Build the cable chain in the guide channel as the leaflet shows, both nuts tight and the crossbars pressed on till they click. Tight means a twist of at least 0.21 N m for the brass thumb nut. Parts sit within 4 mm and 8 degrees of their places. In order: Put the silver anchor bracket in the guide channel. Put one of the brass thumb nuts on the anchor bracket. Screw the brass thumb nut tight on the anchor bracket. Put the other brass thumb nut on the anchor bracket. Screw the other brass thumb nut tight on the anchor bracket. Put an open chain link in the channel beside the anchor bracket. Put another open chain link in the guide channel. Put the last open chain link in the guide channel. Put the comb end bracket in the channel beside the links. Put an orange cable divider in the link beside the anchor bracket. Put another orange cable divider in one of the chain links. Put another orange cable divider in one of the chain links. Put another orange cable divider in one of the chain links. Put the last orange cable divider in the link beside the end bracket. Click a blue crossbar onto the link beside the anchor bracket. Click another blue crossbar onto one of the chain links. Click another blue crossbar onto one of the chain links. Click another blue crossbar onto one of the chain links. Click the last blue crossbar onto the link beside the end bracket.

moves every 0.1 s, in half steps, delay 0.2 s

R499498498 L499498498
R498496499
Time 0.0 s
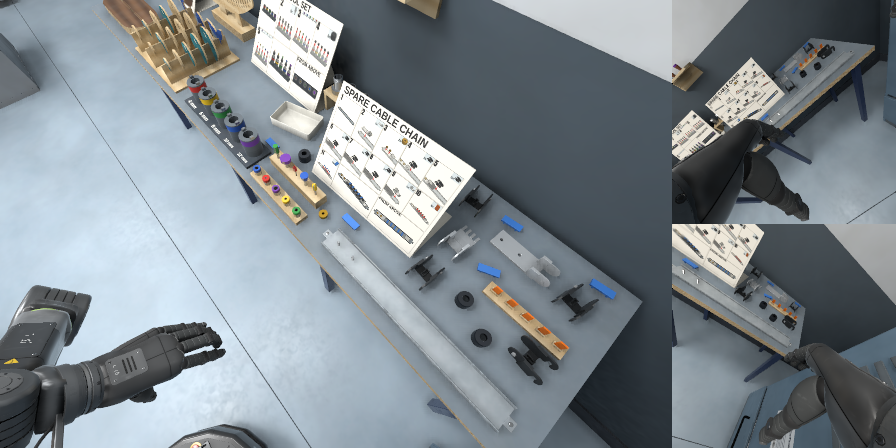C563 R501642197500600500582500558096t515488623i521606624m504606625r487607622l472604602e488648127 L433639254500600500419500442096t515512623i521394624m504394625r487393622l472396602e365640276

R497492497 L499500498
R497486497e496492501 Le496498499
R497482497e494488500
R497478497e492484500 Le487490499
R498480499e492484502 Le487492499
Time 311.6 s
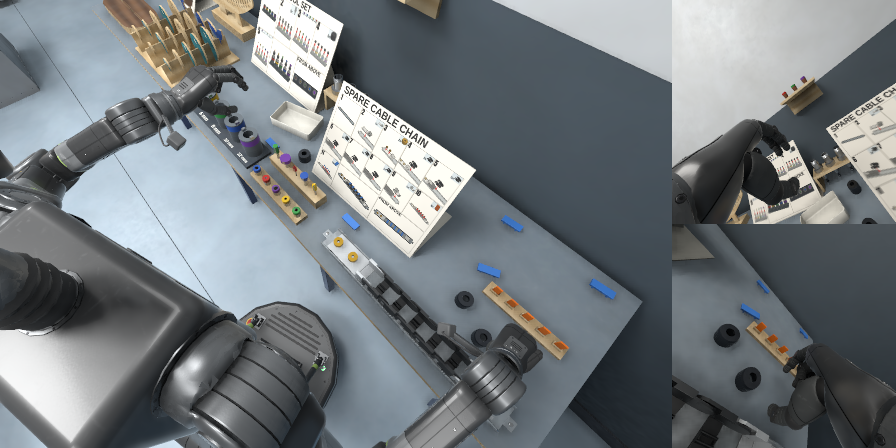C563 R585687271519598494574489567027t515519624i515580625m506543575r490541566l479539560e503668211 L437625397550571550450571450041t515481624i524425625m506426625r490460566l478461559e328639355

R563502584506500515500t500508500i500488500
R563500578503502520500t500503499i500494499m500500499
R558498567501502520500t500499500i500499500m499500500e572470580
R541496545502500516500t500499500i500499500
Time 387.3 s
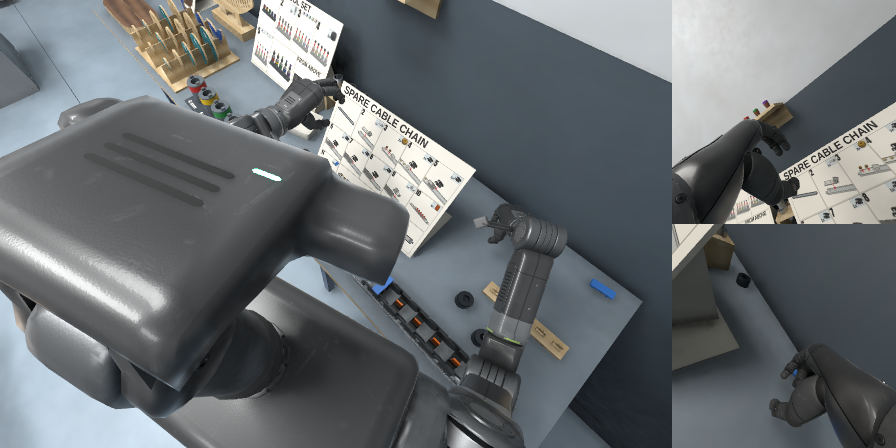C563 R602690342500600502538498593020t515522624i515571626m506544574r490540566l479539560e567669253 L492624384550571550450571450041t515481624i524425625m506426625r490460566l478461559e384639341

R575510546498542499500
R548508530499532498500
R522504513501520498500
R506502500
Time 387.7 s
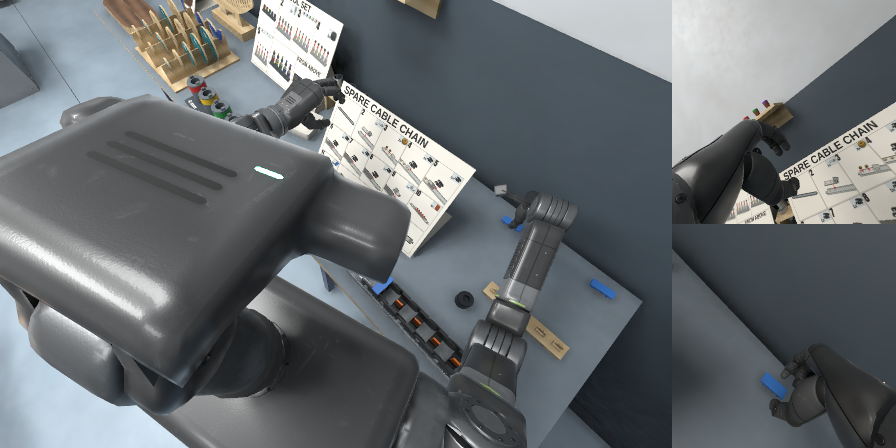C563 R619692353499600500564501577020t515522624i515571626m506544574r490540566l479539560e569662267 L492624384550571550450571449041t515481624i524425625m506426625r490460566l478461559e384639341

hold
hold
hold
R498510499500502500500
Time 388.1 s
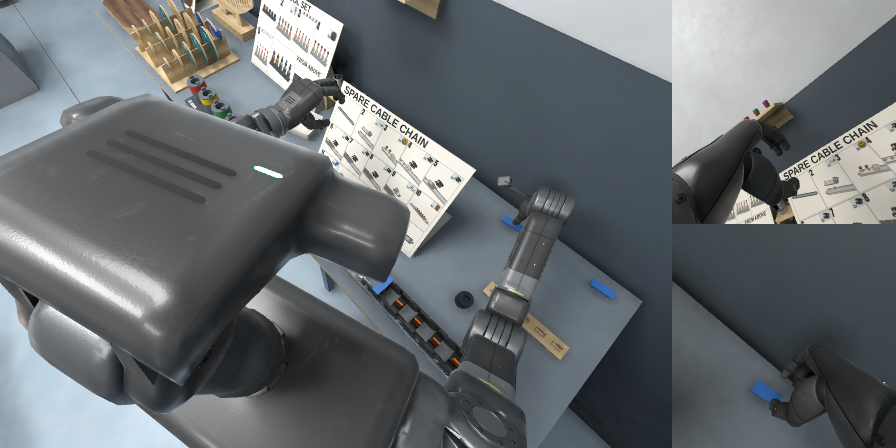C563 R620693353500600500568500573020t515522624i515571626m506544574r490540566l479539560e569662267 L492624384550571550450571450041t515481624i524425625m506426625r490460566l478461559e384639341

R497520497
R496530495500502500500
R498530494500502500500
R499530496
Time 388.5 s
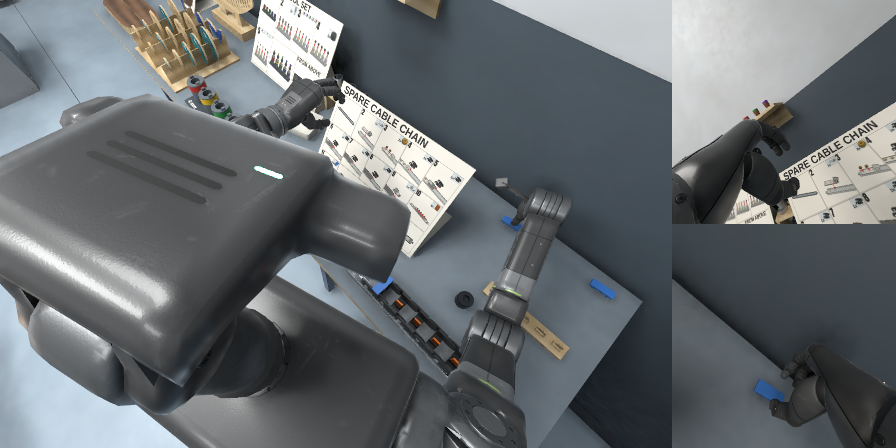C563 R620696353500600500569500573020t515522624i515571626m506544574r490540566l479539560e567663267 L492624384550571550450571449041t515481624i524425625m506426625r490460566l478461559e384639341

R499526498
R499518498
R499510498
hold
